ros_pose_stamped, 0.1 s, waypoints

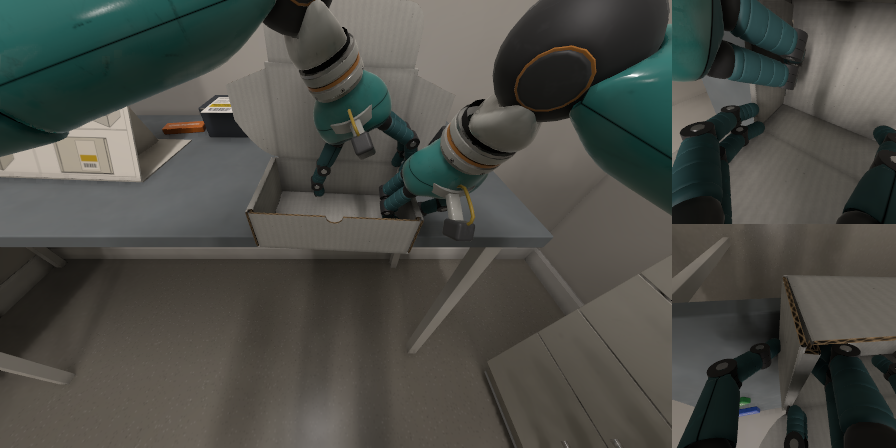R 451 -105 783, 40 15 -90, -8 99 13, 5, tips 0 -11 144, 12 12 146, -12 10 146. L 492 -66 832, 24 -44 -87, -1 89 -45, 115, tips 0 100 127, 12 -35 146, -12 -29 147. Base. Head 0 45. Camera 188 0 1019, 71 0 -70, 0 -100 0
right_pose: {position: {x: 0.4508, y: -0.1051, z: 0.7833}, orientation: {x: -0.025, y: 0.976, z: 0.072, w: 0.206}}
right_gripper: {position: 0.0049}
right_thumb: {thumb_x: 0.0000, thumb_y: -0.0107, thumb_z: 0.1437}
right_index: {index_x: 0.0115, index_y: 0.0123, index_z: 0.1462}
right_middle: {middle_x: -0.0115, middle_y: 0.0104, middle_z: 0.1458}
left_pose: {position: {x: 0.4919, y: -0.0665, z: 0.8316}, orientation: {x: -0.032, y: 0.965, z: -0.231, w: 0.116}}
left_gripper: {position: 0.1147}
left_thumb: {thumb_x: 0.0000, thumb_y: 0.0995, thumb_z: 0.1274}
left_index: {index_x: 0.0115, index_y: -0.0350, index_z: 0.1458}
left_middle: {middle_x: -0.0115, middle_y: -0.0295, middle_z: 0.1465}
base: {forward: 0.0000, left: 0.0000, turn_left: 0.000}
head: {pan: -0.001, tilt: 0.783}

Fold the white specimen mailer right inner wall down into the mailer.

right_pose: {position: {x: 0.4516, y: -0.1056, z: 0.7838}, orientation: {x: -0.025, y: 0.975, z: 0.072, w: 0.207}}
right_gripper: {position: 0.0000}
right_thumb: {thumb_x: 0.0000, thumb_y: -0.0003, thumb_z: 0.1388}
right_index: {index_x: 0.0115, index_y: 0.0077, index_z: 0.1447}
right_middle: {middle_x: -0.0115, middle_y: 0.0012, middle_z: 0.1417}
left_pose: {position: {x: 0.4919, y: -0.0627, z: 0.8166}, orientation: {x: -0.033, y: 0.968, z: -0.220, w: 0.113}}
left_gripper: {position: 0.1012}
left_thumb: {thumb_x: 0.0000, thumb_y: 0.0993, thumb_z: 0.1268}
left_index: {index_x: 0.0115, index_y: -0.0217, index_z: 0.1469}
left_middle: {middle_x: -0.0115, middle_y: -0.0298, middle_z: 0.1466}
base: {forward: 0.0002, left: 0.0002, turn_left: 0.000}
head: {pan: -0.010, tilt: 0.772}
